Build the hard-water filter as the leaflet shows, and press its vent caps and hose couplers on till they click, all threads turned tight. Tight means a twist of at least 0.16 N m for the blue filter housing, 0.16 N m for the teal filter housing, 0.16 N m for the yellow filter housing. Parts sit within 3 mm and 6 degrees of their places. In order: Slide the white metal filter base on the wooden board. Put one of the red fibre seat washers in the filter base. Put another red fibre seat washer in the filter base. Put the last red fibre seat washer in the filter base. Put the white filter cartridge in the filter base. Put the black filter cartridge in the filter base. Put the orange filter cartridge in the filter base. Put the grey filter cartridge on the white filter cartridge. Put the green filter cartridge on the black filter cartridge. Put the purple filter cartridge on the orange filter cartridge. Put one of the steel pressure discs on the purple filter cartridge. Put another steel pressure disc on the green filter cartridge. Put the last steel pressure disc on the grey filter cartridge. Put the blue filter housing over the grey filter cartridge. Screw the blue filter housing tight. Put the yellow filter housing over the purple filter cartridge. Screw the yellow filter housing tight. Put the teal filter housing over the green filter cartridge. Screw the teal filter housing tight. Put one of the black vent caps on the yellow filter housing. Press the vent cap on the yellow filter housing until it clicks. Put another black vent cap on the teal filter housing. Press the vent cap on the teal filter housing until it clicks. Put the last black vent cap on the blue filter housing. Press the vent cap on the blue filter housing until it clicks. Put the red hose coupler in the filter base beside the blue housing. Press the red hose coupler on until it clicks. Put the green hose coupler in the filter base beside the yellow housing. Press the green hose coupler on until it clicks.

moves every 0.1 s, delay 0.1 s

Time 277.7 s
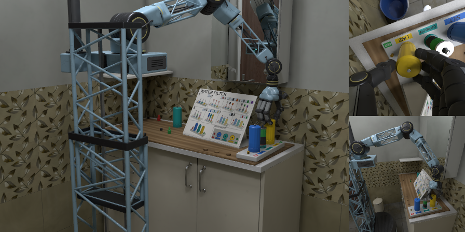C511 R628611784500600500413500451051t500465676i530524677m500540679r470525676e545460787

R497501498500474500500i500501500r500501500
R497501498500462500500t500499500i500503500m500502500r500502500e510489482
R497501498500455500500t500496499i500507500m500505499r500507500
R497500499501451500500t500492499i500515501m500508499r500514501
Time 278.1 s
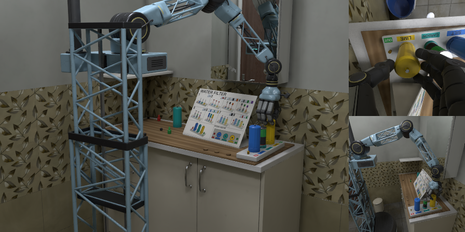C511 R627611784500600500434500425056t500462676i530526677m500541679r470526676e548457783

R498500499501450501500t500492499i500514501r500514501
R500500500500449500500m500503500r500510501
R501500500500448500500t500499500m500499500
R500500501500447500500
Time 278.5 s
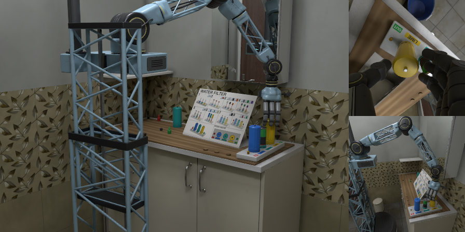C511 R627611783500600500501500400071t500454675i530540678m500548678r470540677e552453775

R501499500501447500500i500501500m500497500
R500499500501447501500m500497500
R500500500501447501500t500501500m500497500
R500500500501448500500m500497500
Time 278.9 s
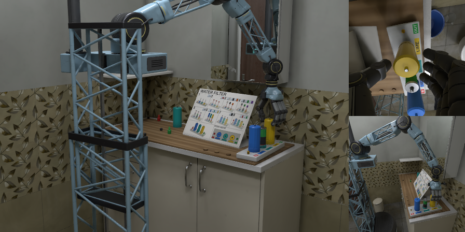C511 R627611783500600500571500430068t500454675i530542678m500545678r470542678e557451765

R500500500500448500500
R500499500500447500500
R500500501501447500500
R500500500501448500500
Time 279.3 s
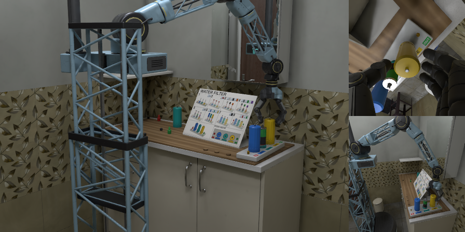C511 R627611783500600500600500501065t500455675i530542678m500543678r470542678e561451756

R500500500500448500500
R499500501500447500500
R499500501501447501500
R499500500501448501500e511506471
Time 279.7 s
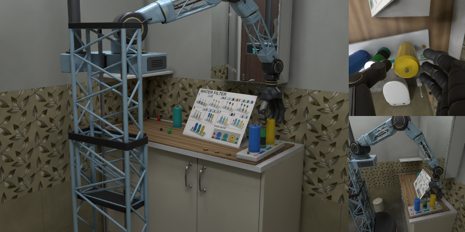C511 R627611784501600500570500571065t500455675i530542678m500543678r470542678e565451746

R500500499500448500500
R499500500500448500500
R499500501501449500500
R500500499501450500500
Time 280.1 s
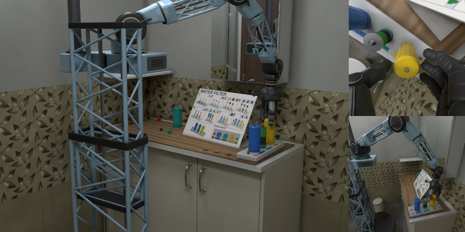C511 R627611784500600500501500600065t500455675i530542678m500543678r470542678e569454736

R500500499501450500500
R499500500500450500500
R499500500500451500500
R500500500500455500500e506512478
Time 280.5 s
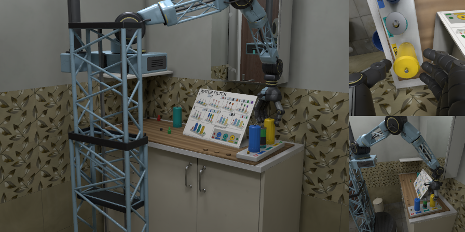C511 R627611783500600500433500574065t500455675i530542678m500543678r470542678e572457726

R500500499501461500500
R500500499501471500500
R500499500500485500500
R499500501
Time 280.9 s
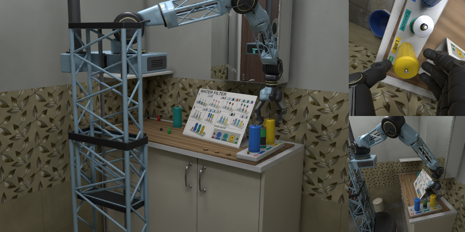C511 R627611783500600500403500526065t500455675i530542678m500543678r470542678e574461718

hold
hold
R501499499t500503500i500498500m500497500r500498500
R502499500t500506500i500494500m500494500r500494500
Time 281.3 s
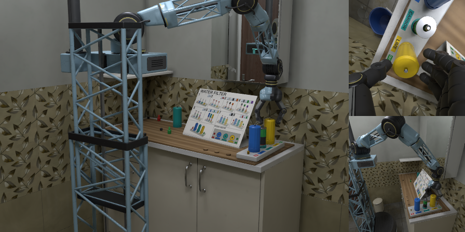C511 R627611783500600500402500522065t500455675i530542678m500543678r470542678e574462718

Rt500509500i500491500m500491500r500491500
R501500500t500511500i500490500m500490500r500490500
R501500499t500505500i500499500m500498500r500498500
R502500499t500511497i500497499m500494498r500497499
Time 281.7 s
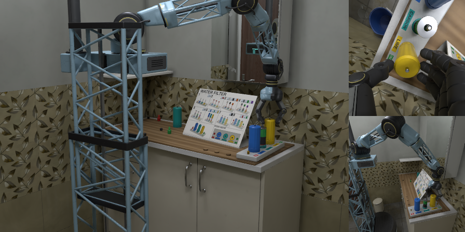C511 R627611783500600500402500522052t500462676i530534678m500537678r470534678e574462718

Rt500518494i500494498m500488497r500494498
R502500499500502500500t500519494i500492498m500486497r500493498
R501499499500513500500t500520494i500491498m500481496r500491498
R500499499500526499500i500493499m500479496r500493499
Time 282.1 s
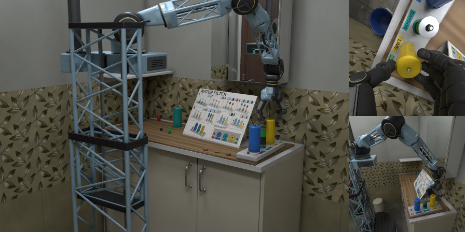C511 R628611783500600500403500523049t500467675i530528676m500539678r470528676e575463718

R499499499500537499500t500520494m500477495r500493499
R499499499500544499500m500476495
R499499499499548500500
R499499499499550500500
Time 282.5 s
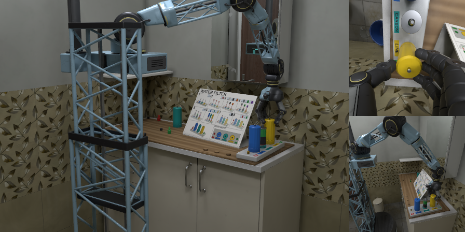C511 R628611782500600501426499567049t500467675i530524676m500540678r470526676e573459723

R499499499499550500500
R498500499499550500500e493491520
R499500499499551500500
R498499499499552500500
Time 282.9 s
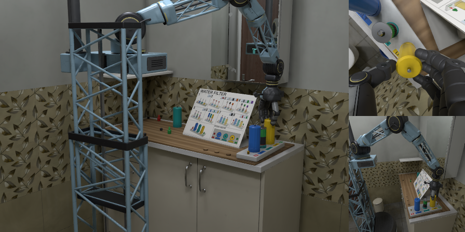C511 R627611782500600501490499599049t500467675i530524676m500539678r470525676e570455732

R499500500499552500500
R499500500499553500500
R499499500499553500500
R499500500499553501500
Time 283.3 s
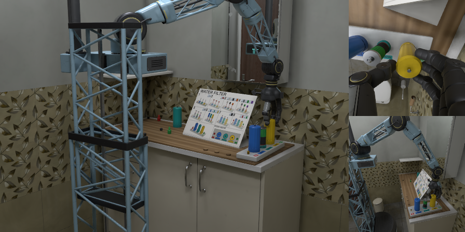C511 R626611783500600501562499579049t500467675i530524676m500539678r470525676e567451742

R499500500499552501500
R499500500499552501500
R499500500499553501500
R500500500499553501500e490501524
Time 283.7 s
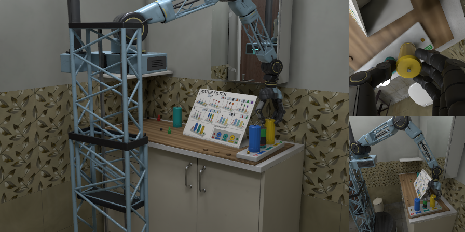C511 R626611783501600501599499513049t500467675i530524676m500539678r470525676e562450753

R500500500499553501500
R500500500499553501500
R500500500499553501500
R500500500499552501500
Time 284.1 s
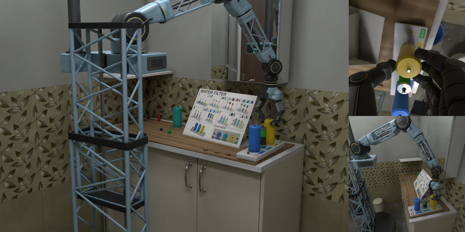C511 R626611784501600501579500439049t500467675i530524676m500539678r470525676e558451764

R500500499500552501500
R500500499500553500500
R500500499500552500500
R500500499500551501500e491508518
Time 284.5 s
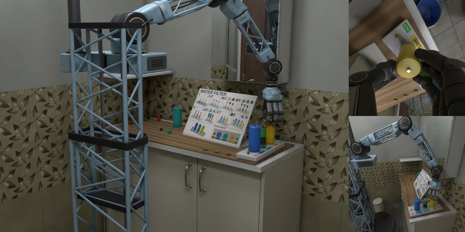C511 R627611785501600500514500401049t500467675i530524676m500539678r470525676e553453774

R500500499500543501500
R500500499500530500500
R499500499500520500500
R499500499500517500500
